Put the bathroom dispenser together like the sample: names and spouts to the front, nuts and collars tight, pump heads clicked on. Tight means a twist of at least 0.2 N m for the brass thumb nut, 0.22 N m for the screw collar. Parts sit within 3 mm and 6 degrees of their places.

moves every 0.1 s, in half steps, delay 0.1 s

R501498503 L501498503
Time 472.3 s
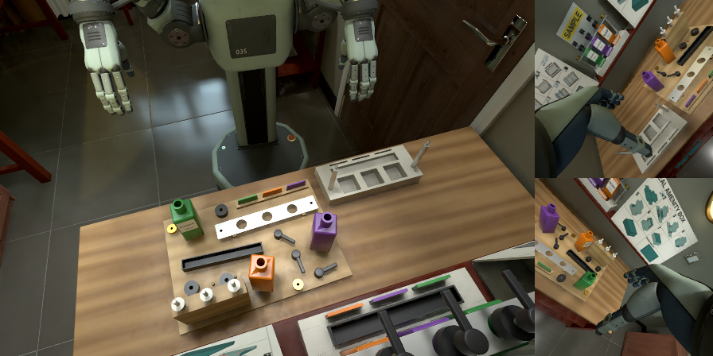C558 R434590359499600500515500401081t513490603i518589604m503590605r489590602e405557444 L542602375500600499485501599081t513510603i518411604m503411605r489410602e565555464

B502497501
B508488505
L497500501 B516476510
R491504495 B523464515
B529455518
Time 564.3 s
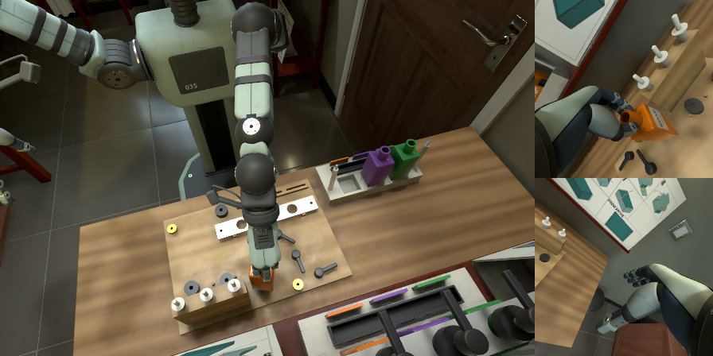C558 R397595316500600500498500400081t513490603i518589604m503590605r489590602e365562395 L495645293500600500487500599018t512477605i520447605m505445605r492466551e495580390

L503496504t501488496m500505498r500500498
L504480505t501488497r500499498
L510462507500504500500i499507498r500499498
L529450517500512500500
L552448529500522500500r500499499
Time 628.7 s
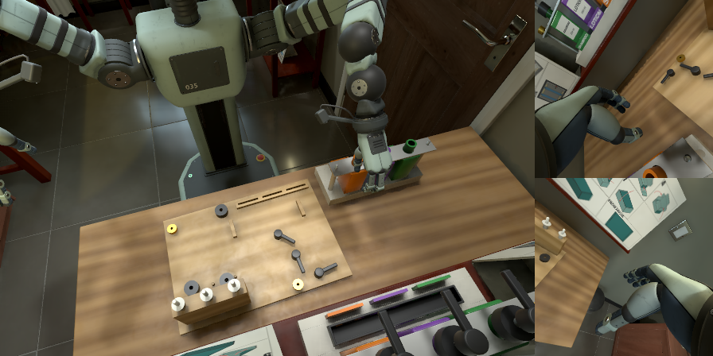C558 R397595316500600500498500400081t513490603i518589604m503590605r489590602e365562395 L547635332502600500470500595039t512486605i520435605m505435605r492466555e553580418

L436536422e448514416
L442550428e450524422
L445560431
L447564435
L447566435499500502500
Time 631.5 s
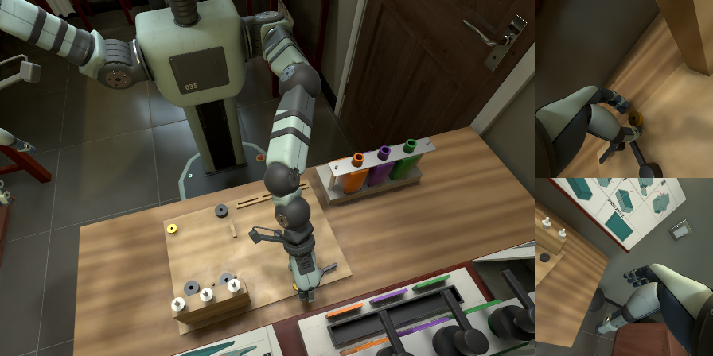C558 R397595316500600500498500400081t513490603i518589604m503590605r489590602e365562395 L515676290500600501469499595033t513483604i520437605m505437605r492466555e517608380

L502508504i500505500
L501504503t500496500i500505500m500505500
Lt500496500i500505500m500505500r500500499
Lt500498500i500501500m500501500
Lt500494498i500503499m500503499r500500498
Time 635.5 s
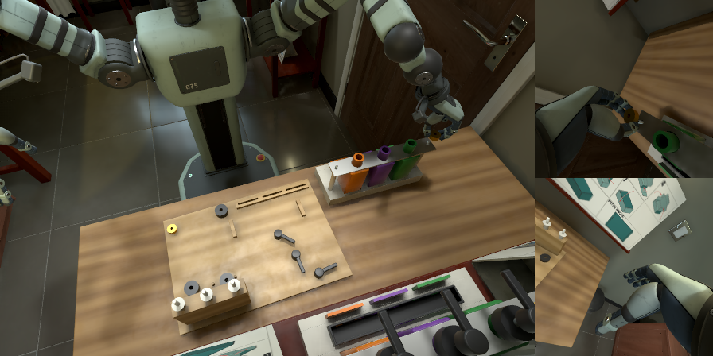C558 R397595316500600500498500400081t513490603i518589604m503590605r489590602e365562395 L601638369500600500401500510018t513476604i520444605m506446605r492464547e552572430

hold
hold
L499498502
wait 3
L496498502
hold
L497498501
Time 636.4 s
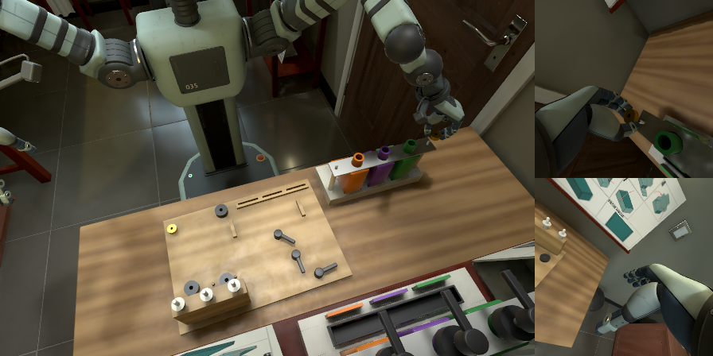C558 R397595316500600500498500400081t513490603i518589604m503590605r489590602e365562395 L601639369500600500401500510018t513476604i520444605m506446605r492464547e553573430

hold
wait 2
L498504503499500497500
L497510505
L497508505
L498504503
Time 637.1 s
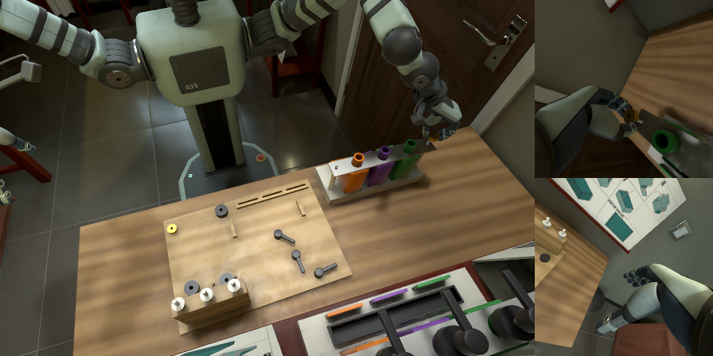C558 R397595316500600500498500400081t513490603i518589604m503590605r489590602e365562395 L600640369501600500401501510018t513476604i520444605m506446605r492464547e553573430

L498500503
hold
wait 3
L499502502
L498506503501500503500
L498508503
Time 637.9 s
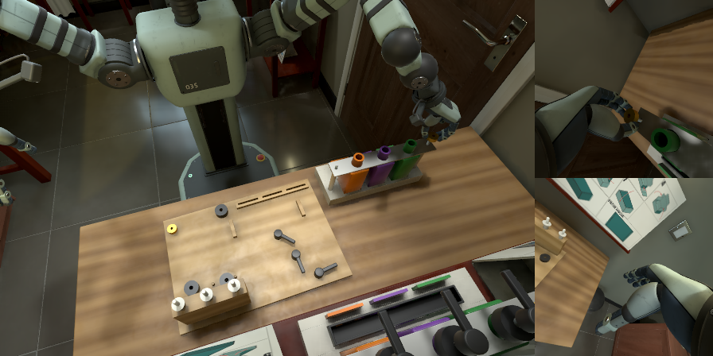C558 R397595316500600500498500400081t513490603i518589604m503590605r489590602e365562395 L600642370501600500401501510018t513476604i520444605m506446605r492464547e553573431

L499508502
L499508502
L497508501
hold
hold
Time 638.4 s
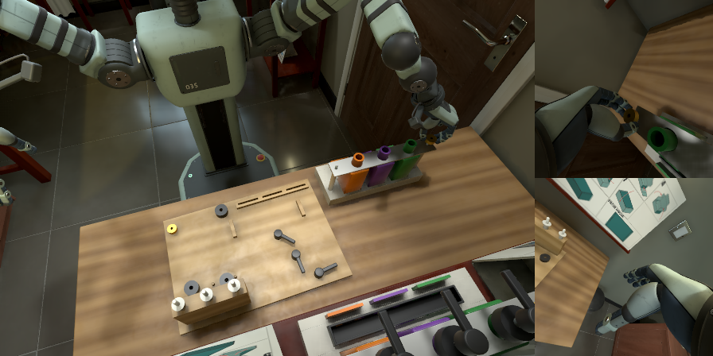C558 R397595316500600500498500400081t513490603i518589604m503590605r489590602e365562395 L600644370500600501401500510018t513476604i520444605m506446605r492464547e554574430

hold
L498502499500502500500
L499506497500510500500
L501506498500546500500
L501502498499588502500t503492498i498506498m500503498
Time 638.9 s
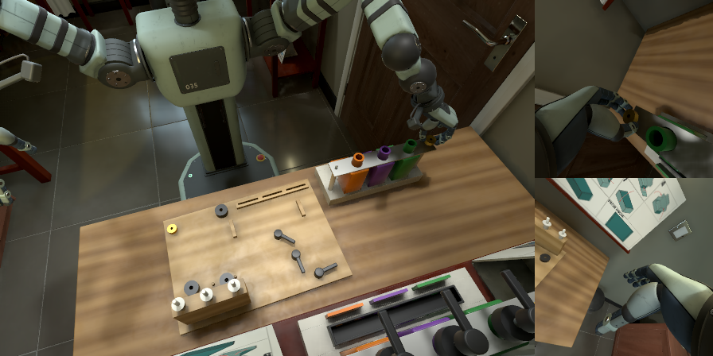C558 R397595316500600500498500400081t513490603i518589604m503590605r489590602e365562395 L601645369500600501403500523018t512476604i520445605m505446605r492464547e556575434

L500498500497610501500t503490498m500504499
L497498501497614501500t503491498i499505499m500503499
L497498498500610500500t501493499i500504500m500502500e541564565
L497498498500606500500i500505499
L496498499500604500500t501492498m500502499
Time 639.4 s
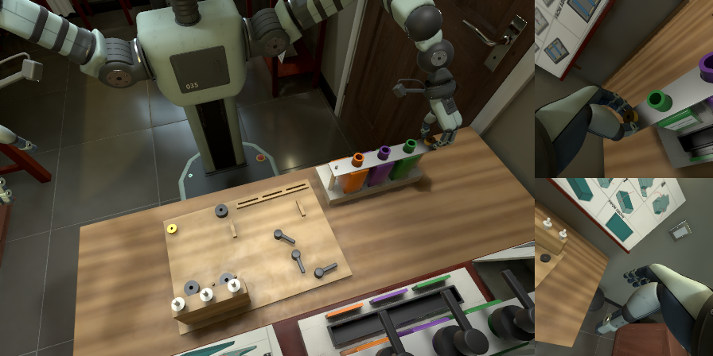C558 R398595317500600500498500400081t513490603i518589604m503590605r489590602e365562395 L601645369500600501456499590019t514477605i519445605m505446604r492464547e565584453

L496498502500610500500t501489497m500502499
L496498502500614500500t501488497m500503499
L496498502500616500500t501490497
L496498502500616500500t500496499i500502499m500501499
L496498502499612502500t500501500i500501500m500500499
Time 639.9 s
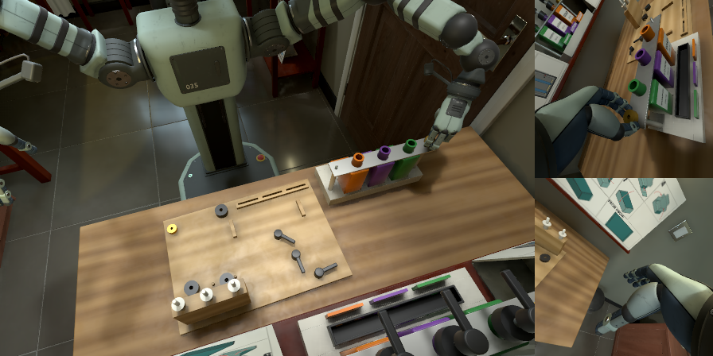C558 R398595316500600500498500400081t513490603i518589604m503590605r489590602e365562395 L601645369502600500560499580018t514476604i520444605m505446604r492464547e565588436

L496496502499550502500i499500500m500499500
L496496502500460500500t499501500i500499500
L496492507500400500500t499501500m500498501
L495494508500386500500t500502500i500498500m500497500e510486609
L495496504500386500500t500506500i500495500m500494500r500501501e511508596
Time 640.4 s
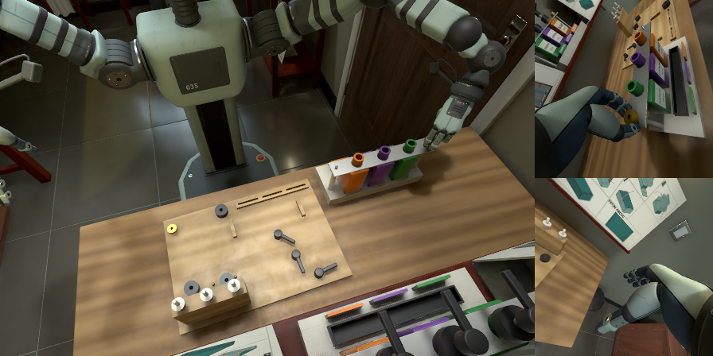C558 R398595317500600500498500400081t513490603i518589604m503590605r489590602e365562395 L601645369501600500543500590023t513479605i520443605m505444605r492464547e565587439

L498498499501386498500i500494500m500493500r500501504
L499498497501386498500m500494500r500501504
L498498499499386497500t499497500i500501500m500499501r500501507
L499496502499384497500t499493500i500505500m500505500
L499496502498384499500m500509500
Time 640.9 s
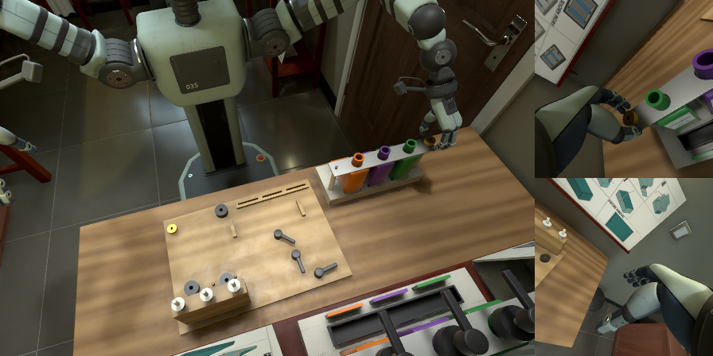C558 R398595317500600500498500400081t513490603i518589604m503590605r489590602e365562395 L601645369500600501437499577029t513481605i520440605m505439605r492466554e565584452

L498498499498386499500t500495500i500505500m500505500
L497500498500388500500t500496500i500505500m500505500
L498500499500450500500t501497499i500501499m500500499
L497500501500540500500t501493498i500502499m500502499r500500498
L500498507499598502500t501490497i499503499m500505498
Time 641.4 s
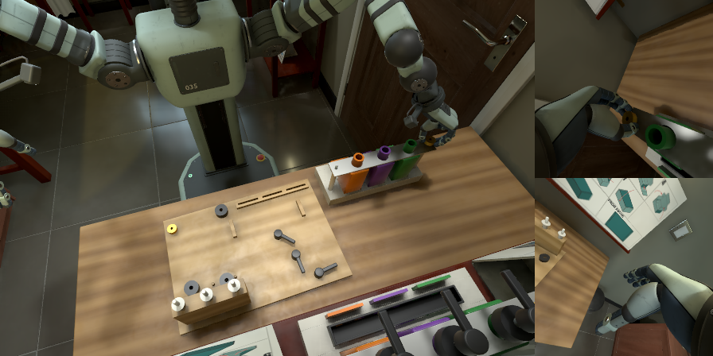C558 R397596315500600500498500400081t513490603i518589604m503590605r489590602e365562395 L600645368500600501406499535020t513476604i520445605m505443605r492466555e559577439

L502498508497614501500r500500497
L502500504498614499500i499504499m500506498
L502500501500616500500t497492498i500505499m500507498r500500498e525546538
L500498500500616500500r500500498
L502498501499616502500m500505498r500500498
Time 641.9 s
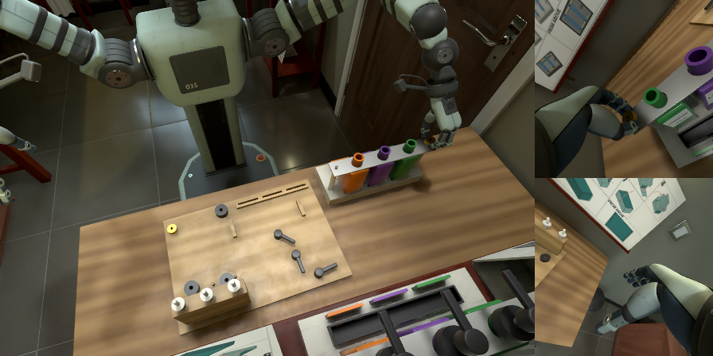C558 R397595317500600500498500400081t513490603i518589604m503590605r489590602e365562395 L600645369500600501481499598017t515476604i520447605m506445605r492466551e567588454

L502498501498616499500
L502498501498616499500t497491498i499502500r500500498
L502498501500618500500t498496499i500501500m500502500r500500499
L503498499500614500500t500501500i500501500m500501500r500500501
L500498500500584500500i500500499m500499500
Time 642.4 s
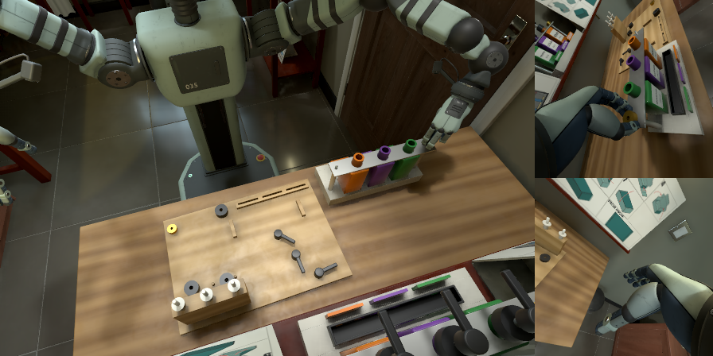C558 R397595316500600500498500400081t513490603i518589604m503590605r489590602e365562395 L601645369501600500574499567019t516476604i520446605m506444605r492466550e565590430

L499500502500540500500t499501500
Li500499500m500498500
Lt499501500i500499500m500498500
Lt499506500i500495500m500495500r500500501
Lt498507500i499492500m500494500r500500503
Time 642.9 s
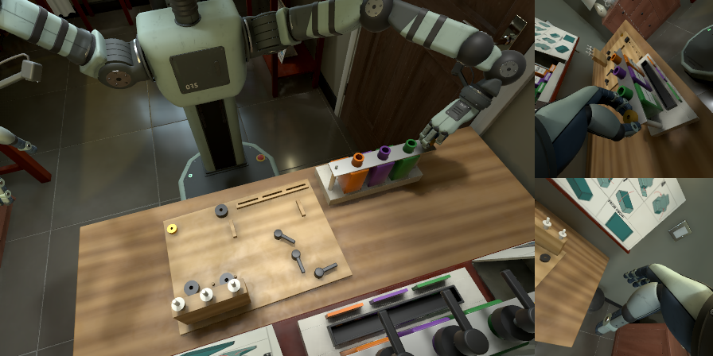C558 R397595317500600500498500400081t513490603i518589604m503590605r489590602e365562395 L601645369501600500585499553025t515479605i520443605m506442605r492466551e565594425

Lt498505500i500494500r500500503
Lr500500503
L496498502500498500500
L496496502500464500500
L499494502500418500500r500500501
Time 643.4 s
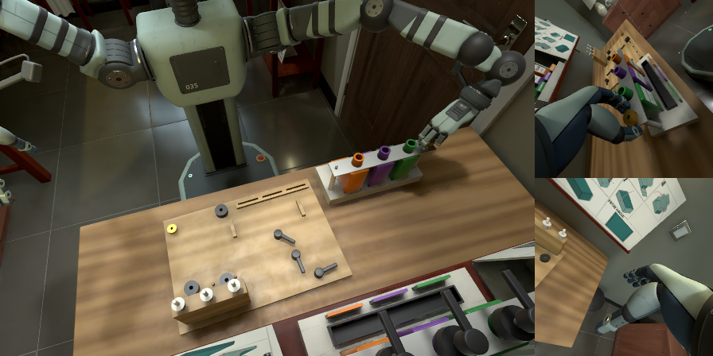C558 R398595316500600500498500400081t513490603i518589604m503590605r489590602e365562395 L601645369501600500580499561035t513484605i520437605m506437605r492466555e565592428

L498494503498392499500
L497496505498386499500
L496498502501386498500e511508593
L498498499501386498500
L498498499501386498500
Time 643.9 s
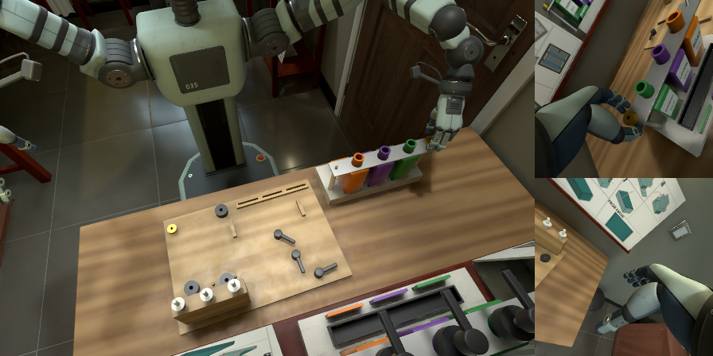C558 R398595317500600500498500400081t513490603i518589604m503590605r489590602e365562395 L601645369500600501492499600035t513485605i520437605m506437605r492466555e567589453

L498498499499384497500t499498500m500501500
L497496501499384497500t499495500i500504500m500504500
L500496500498384499500t500495500i500507500m500508500
L500498500498386499500t500495500i500509500m500505500
L498500499500392500500t500495500i500504500m500505500
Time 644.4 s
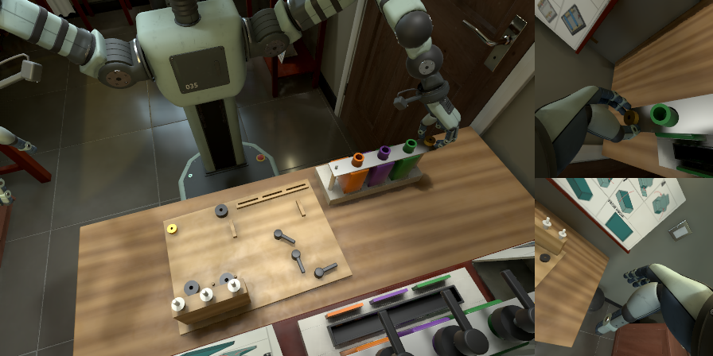C558 R397595317500600500498500400081t513490603i518589604m503590605r489590602e365562395 L601645369500600500410500543024t513480605i520443605m506443605r492466555e561579442

L497498498500460500500t500495500i500504500m500504500
L497498501500546500500t500498499i499500500m499501500
L500496507497600501500t501494498i499502499m499503498r500500499
L501498506497614501500t501490497i499503499m500505498r500500497
L499498502500616500500i499506499m500505498
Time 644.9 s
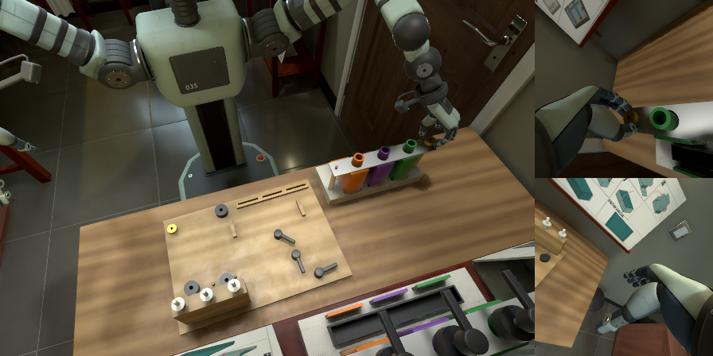C558 R398595317500600500498500400081t513490603i518589604m503590605r489590602e365562395 L601645369500600500429500571019t513476604i520444605m505445605r492466554e564583451

L498498499500614500500i499507498
L498498499500614500500t499492498r500500498
L497498501498616499500t499491498r500500498
L499498502498616499500i500505499r500500498
L499498502500616500500t499492498i500504499r500500498
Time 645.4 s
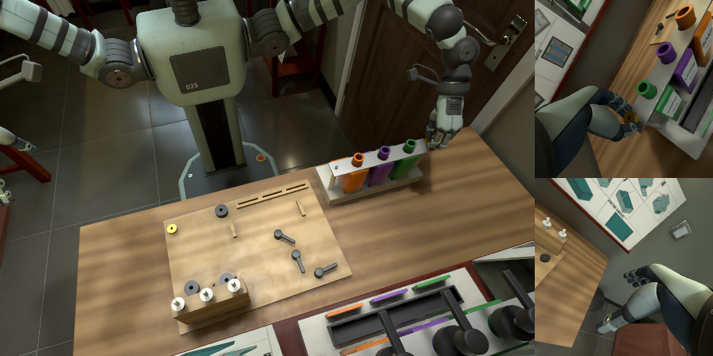C558 R398595317500600500498500400081t513490603i518589604m503590605r489590602e365562395 L601645369501600500514500599018t513477604i520445605m505446605r492466551e566587452

L499498502500614500500t500497499i500502499m500501499r500499500
L499498502500610500500t500501500i499500500m500500499r500500501
L496498502500540500500m500499500
L496498502500454500500t499501500i499500500
L496496507500400500500t499501500m500498501
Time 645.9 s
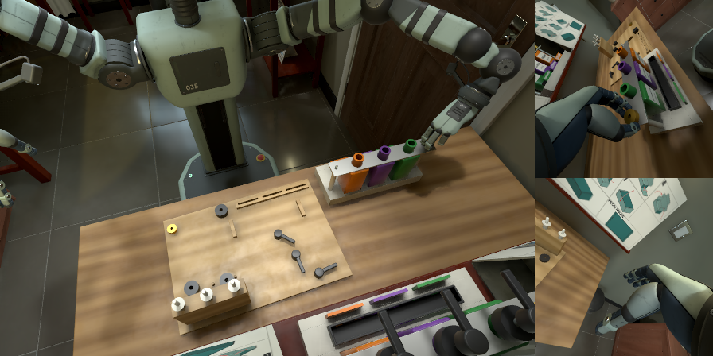C558 R398595316500600500498500400081t513490603i518589604m503590605r489590602e365562395 L601645368501600500567499574022t513478604i520443605m505445604r492466551e565589434

L496496507500386500500t500502500i500498500m500497500e511492608
L496498502500384500500t500506500i500494500m500494500r500500501
L498500499501384498500m500494500r500500503
L499500497501386498500r500500503
L498496499501386498500t500498500i500501500m500500501r500500503
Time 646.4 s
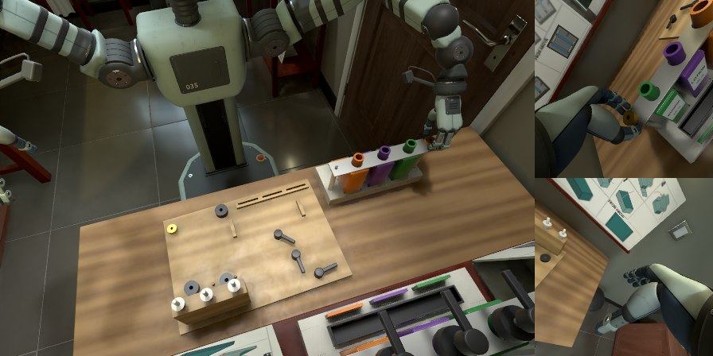C558 R398595317500600500498500400081t513490603i518589604m503590605r489590602e365562395 L601645369500600501471499596033t513483604i520438605m505438605r492466554e567588455

L497496501499386497500t500494500i500504500m500504500
L497496501499384497500t500495500
L498498499498384499500t500496500i500504500m501505500
L499498497498392499500t500497500i500505500m501505500
L498498499498460499500t500497500m500505500
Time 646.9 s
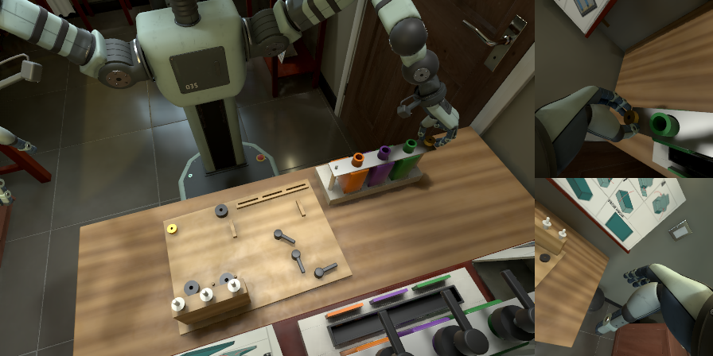C558 R397595316500600500498500400081t513490603i518589604m503590605r489590602e365562395 L601645369500600501403500526022t513478604i520443605m506444605r492466555e558577436

L499498502500548500500t500499500i501500500m499500500
L500498507499600502500t500496499i500500499m500502499r500500499
L500498507499614502500t500492498i500502499m500504498r500500497
L501500503500616500500t499490497i499504499m500505498
L498500499500616500500i499507499m500506498
